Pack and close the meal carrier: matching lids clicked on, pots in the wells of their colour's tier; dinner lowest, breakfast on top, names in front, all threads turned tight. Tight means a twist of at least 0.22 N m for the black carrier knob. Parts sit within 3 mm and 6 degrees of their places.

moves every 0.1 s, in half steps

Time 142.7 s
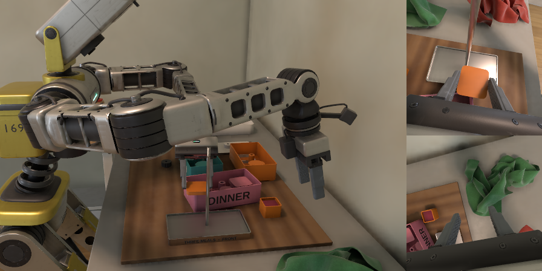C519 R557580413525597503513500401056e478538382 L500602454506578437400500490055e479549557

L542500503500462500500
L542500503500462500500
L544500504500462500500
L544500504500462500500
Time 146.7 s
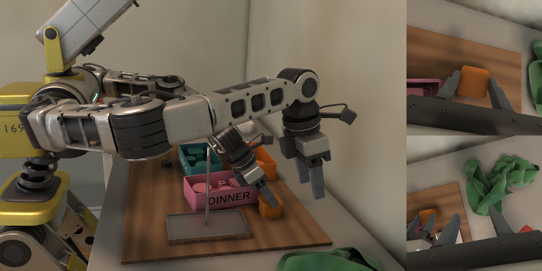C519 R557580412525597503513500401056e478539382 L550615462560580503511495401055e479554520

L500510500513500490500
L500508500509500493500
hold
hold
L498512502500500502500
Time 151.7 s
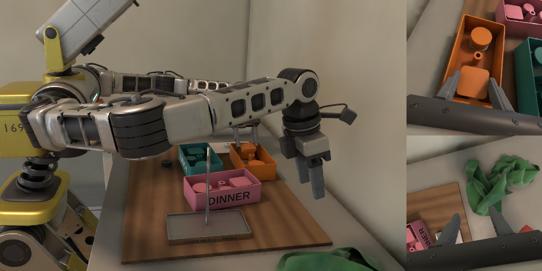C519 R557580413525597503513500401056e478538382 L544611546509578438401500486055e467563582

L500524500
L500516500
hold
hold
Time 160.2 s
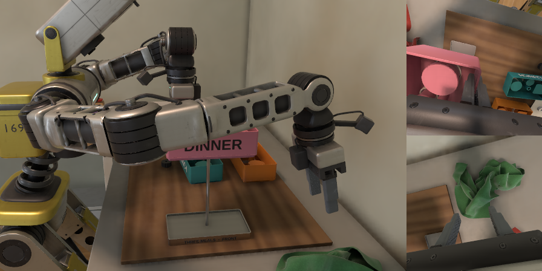C519 R559580400525597503513500401056e476539380 L489568454500600500486500599003e475525524

L500514500
L500508500
hold
hold
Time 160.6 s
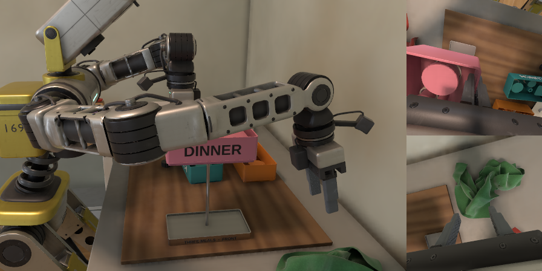C519 R559580400525597503513500401056e476539380 L489570455500600500486500599003e475526524

hold
L500524500
L500554500
L500580500498500498500
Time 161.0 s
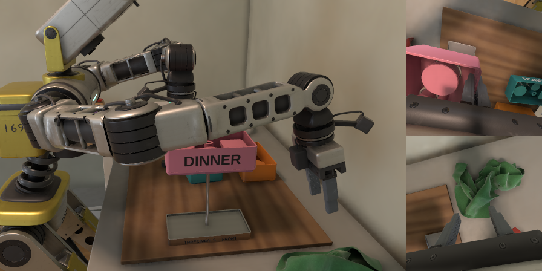C519 R559580400525597503513500401056e476539380 L489578455500600500486500599003e476529525

L502590498
L500594498
L500594500e510540503
L500594500e508542499
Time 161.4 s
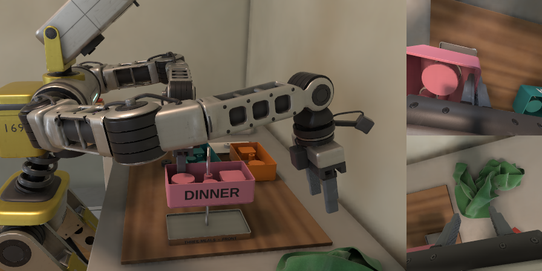C519 R559580400525597503513500401056e476539380 L489599455500600500486500599003e479538526

L500592500e506544497
L500578500e504538499
L500560500e503530494
L500540498e501518494
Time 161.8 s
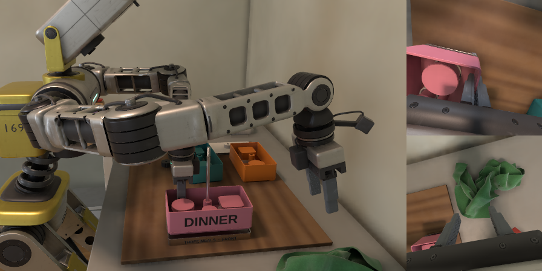C519 R559580400525597503513500401056e476539380 L489615455500600500486500599003e480547525

L500526500
L500510500
hold
hold
hold
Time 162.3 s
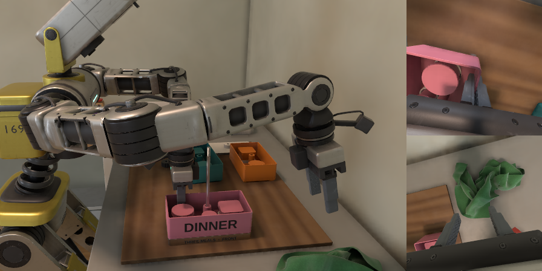C519 R559580400525597503513500401056e476540380 L489618455500600500486500599003e480549525

L502500500500500500512
hold
hold
hold
hold
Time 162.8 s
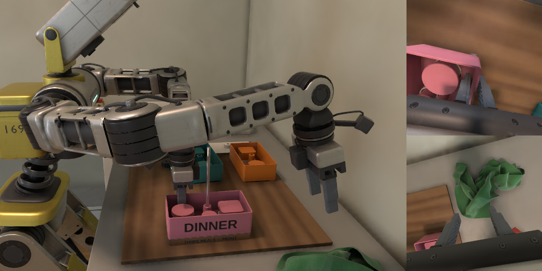C519 R559580400525597503513500401056e476540380 L489618455500600500486500599015e480549525

hold
L500472500
L500440500
L500414500
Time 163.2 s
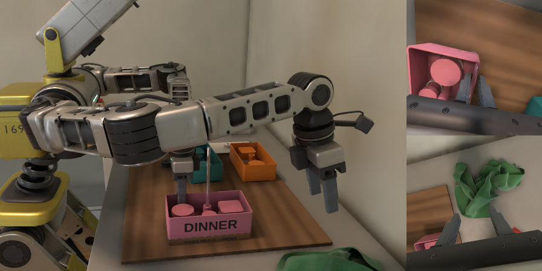C519 R559580400525597503513500401056e476540380 L489609455500600500486500599015e480546525

L501402506500496500500
L507416527500486500500
L512442550500474500500
L516470565500466502500
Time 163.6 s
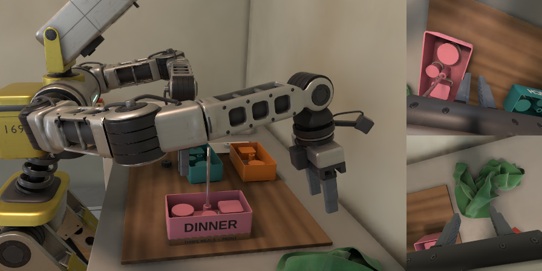C519 R559580400525597503513500401056e476540380 L491594462501600499473501596015e479537532

L517490569500462502500
L519500571500462500500
L519502571502462500500
L519500571502462500500
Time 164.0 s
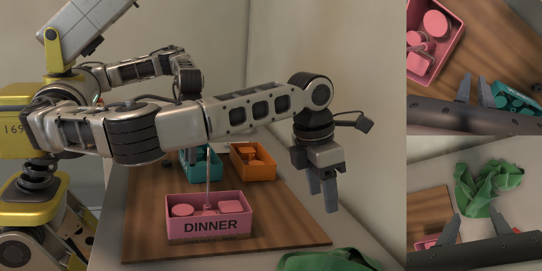C519 R559580400525597503513500401056e476540380 L494593477500600500447500585015e479535546

L519500571500462500500
L519500571500462500500
L519500571500462500500
L517500569502462500500
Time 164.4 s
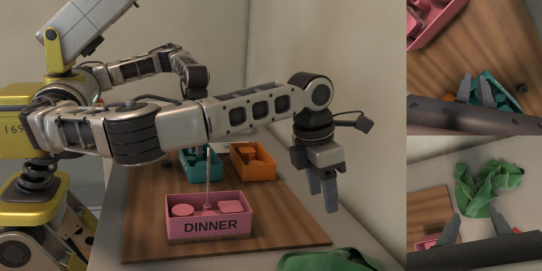C519 R559580400525597503513500401056e476540380 L498593492500600499425501566015e476535559

L517500571502462500500
L519500571500462500500e479494554
L519500571500462500500e477494554
L517500569500464500500e476498549
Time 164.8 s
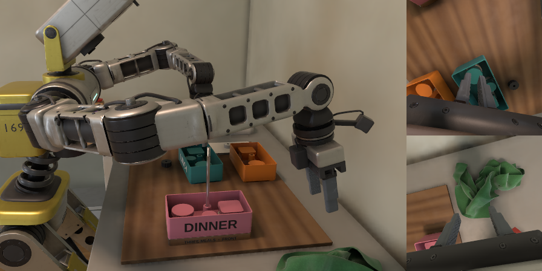C519 R559580400525597503513500401056e476539380 L502593507501600500410501543015e472534571

L517502571500462502500e474500547
L519500571500462502500e474504545
L519498571500462500500e475502541
L519500571502462500500
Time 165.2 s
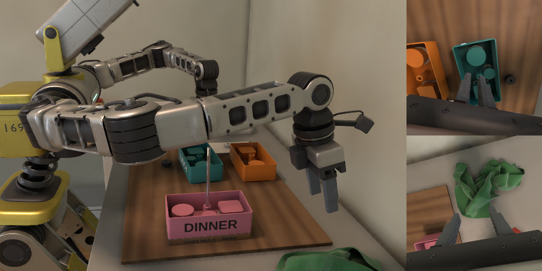C519 R559580400525597503513500401056e476539380 L506593523500600499401500516015e466534581

L519500571502462500500
L519500571500464500500
L517504569500464500500
L516524565500466500500
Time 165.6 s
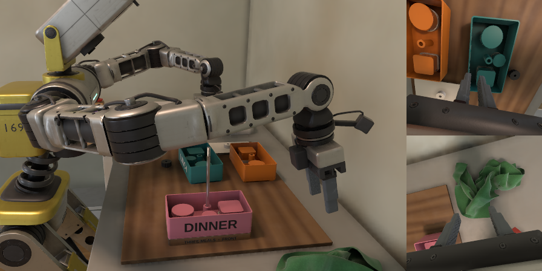C519 R559580400525597503513500401056e476539380 L510594538500600499401500488015e460536589

L515546554502470500500
L510558534502482500500
L503554510
L500534500
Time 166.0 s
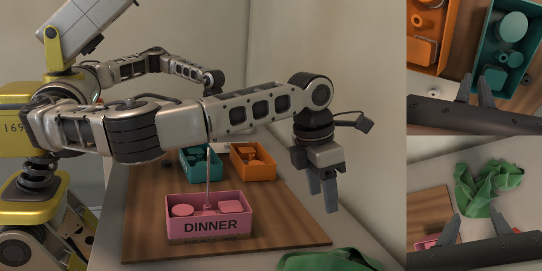C519 R559580400525597503513500401056e476539380 L511605543499600500403499477015e458541592

L500512500500500498500
hold
hold
L500522498
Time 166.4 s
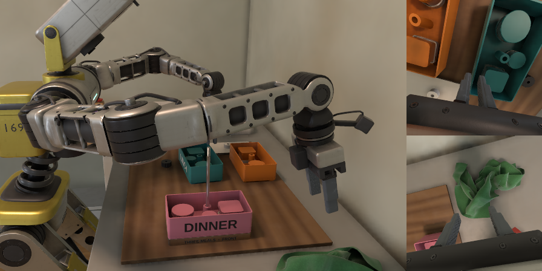C519 R559580400525597503513500401056e476539380 L511606544500600500403500477015e458541592

L500546500
L500556500e504518499
L500550500e507516495
L500542500e507516495
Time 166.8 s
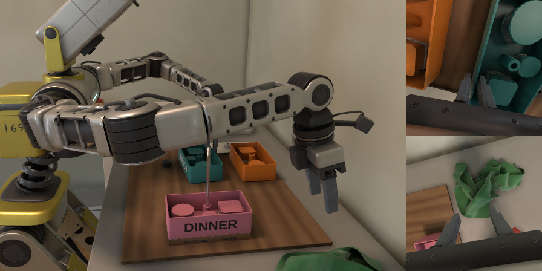C519 R559580400525597503513500401056e476539380 L511617544500600500403500477015e460545591

L500534500
L500518500
hold
L500500500
L500500500500500500485
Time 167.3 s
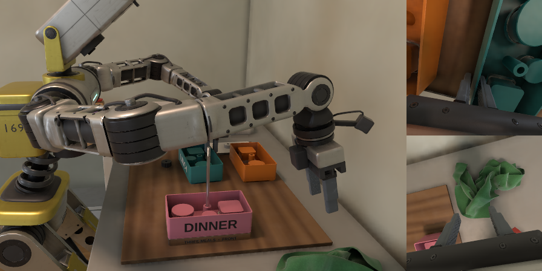C519 R559580400525597503513500401056e476539380 L511621544500600500403500477015e460547591

hold
hold
hold
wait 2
L500474500
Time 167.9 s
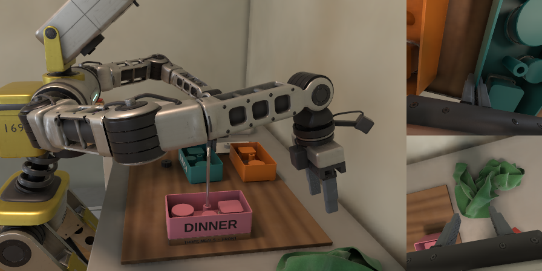C519 R559580400525597503513500401056e476539380 L511621544500600500403500477003e460547591

L500444500
L500412498
L500396498
L500388500
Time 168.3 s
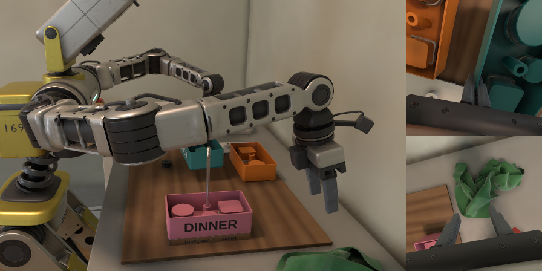C519 R559580400525597503513500401056e476539380 L511608544501600501403501477003e458541592

L500388500
L498390498e493454493
L499392494498498502500e496452487
L498394486498492502500e498452482
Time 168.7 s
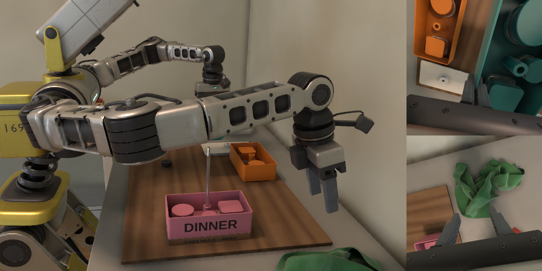C519 R559580400525597503513500401056e476539380 L511582543500600501403501477003e457531590

L493398473498486502500e503454474
L488416452500478500500e508456467
L486436436500470500500e513460461
L483464425498466500500e517468458
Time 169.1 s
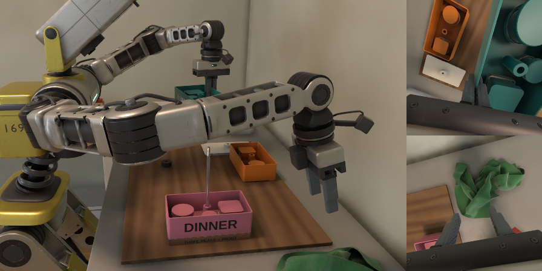C519 R559580400525597503513500401056e476539380 L509564534501600501408501462003e458522584

L484484423498464502500
L484496423498464502500
L484496423498464502500
L481496425498464500500
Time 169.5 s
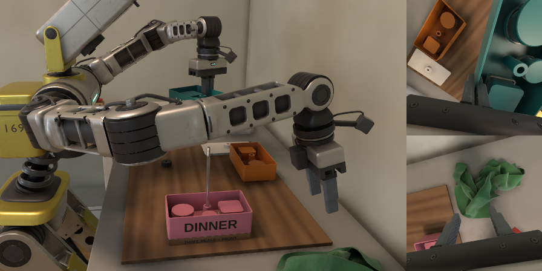C519 R559580400525597503513500401056e476539380 L506562518500600501421501438003e463517574

L481498425498464500500
L482498423498464500500
L484498423498464502500
L484496423496464499500
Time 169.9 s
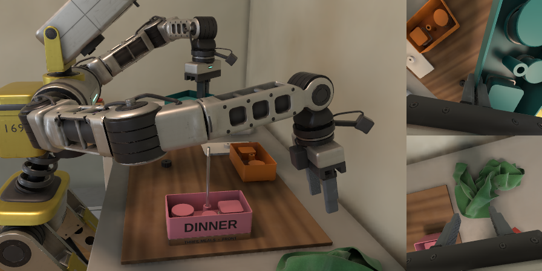C519 R559580400525597503513500401056e476539380 L502562501500600502441501419003e466513563

L484498423496464499500e505480444
L482498423498464500500
L482496423498464500500
L484496423496464499500
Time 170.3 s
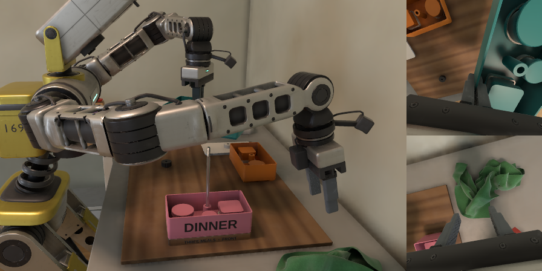C519 R559580400525597503513500401056e476539380 L498562485500600502465501406003e467509549

L483496425496464499500
L483498425498464500500
L484498423498464500500
L483498425498466500500
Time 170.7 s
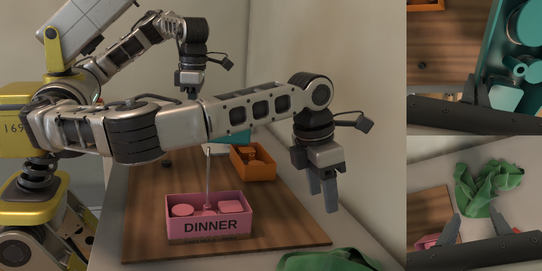C519 R559580400525597503513500401056e476539380 L495562469499600501492501400003e467508534

L485496430498468498500
L487496442498472498500
L491498457498480498500
L495498477496488498500
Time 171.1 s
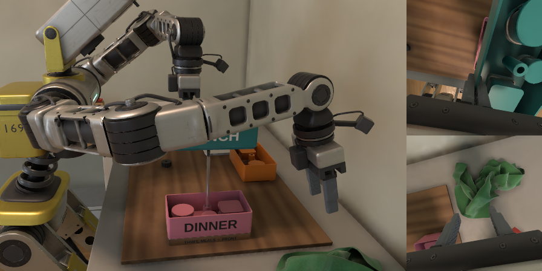C519 R559580400525597503513500401056e476539380 L492562456499600501512501401003e465509522

hold
L500496500
hold
hold
L500502500
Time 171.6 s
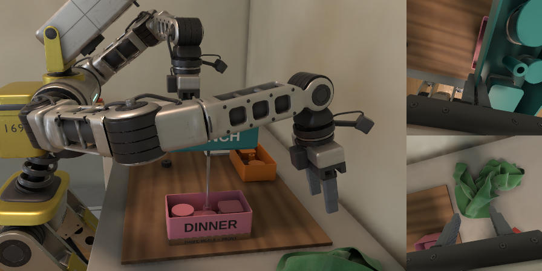C519 R559580400525597503513500401056e476539380 L492562455499600500514500401003e465508522

L500506500
L502512500
L500516500
L500520500
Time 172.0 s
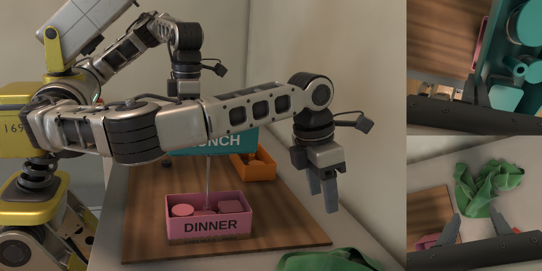C519 R559580400525597503513500401056e476539380 L492564455499600500514501401003e465509522

L500518498
L500516498
L500514500
L500508500
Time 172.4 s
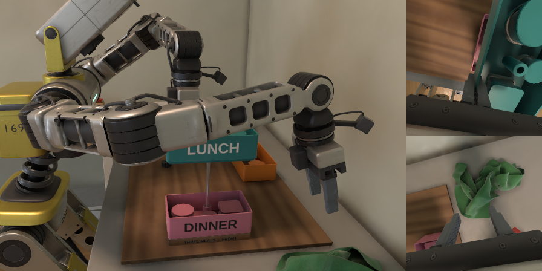C519 R559580400525597503513500401056e476539380 L492569455499600500514501401003e467511522

hold
hold
L500522500
L500548500
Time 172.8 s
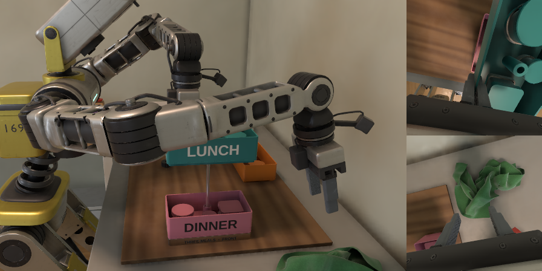C519 R559580400525597503513500401056e476539380 L492572455500600500514500401003e467511522

L500572500
L502580498
L500586500
L500584500e513528492
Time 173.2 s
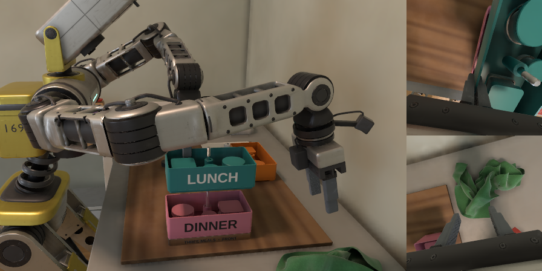C519 R559580400525597503513500401056e476539380 L492589455499600501514501401003e471518522

L500570500e509522489
L500552500
L500536500
L500524500
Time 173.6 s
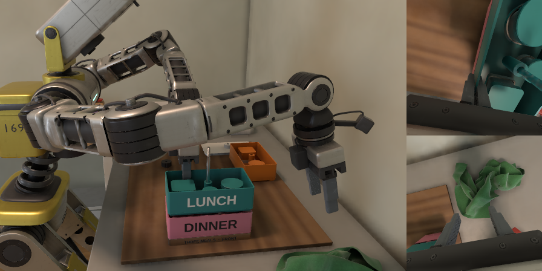C519 R559580400525597503513500401056e476539380 L492601455499600500514501401003e473523520

L500510498
hold
L500498500498502500500
hold
